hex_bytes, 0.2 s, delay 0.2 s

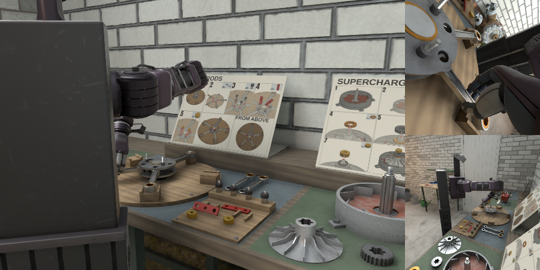R -274 332 1016, -30 95 -11, 34 0 -94, 10, tips 14 28 104, 20 51 105, 6 51 105, -9 36 47, -18 35 43. Base. Camera 384, 0 22 98, 100 1 0

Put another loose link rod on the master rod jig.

800800800800800800FFF7E9809801800800800800800800800800800800800800800800800
